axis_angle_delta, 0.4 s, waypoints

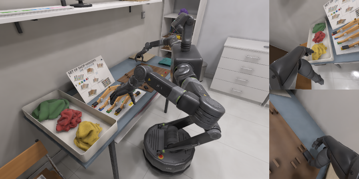R 411 -681 74, 0 0 -100, 100 -3 0, 45, tips 15 17 125, 23 77 126, 6 77 125, -10 40 66, -22 39 59. L 355 380 295, 0 0 -100, -100 0 0, 96, tips 15 12 123, 21 -106 124, 4 -106 125, -13 -107 122, -28 -104 102. Base. Camera 195 985 806, 13 -81 -57, -99 -16 0

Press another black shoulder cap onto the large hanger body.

right position: 0.1 0.1 -0.6; rotation: 0.58 -0.02 0.81 0.1; gripper: 4.5; thumb: 0.0 0.0 0.0; index: 0.0 0.0 0.0; middle: 0.0 0.0 0.0; ring: 0.0 0.0 0.0; little: 0.0 0.0 0.0
left position: 0.0 0.0 0.0
base: 0.0 0.0 0.0
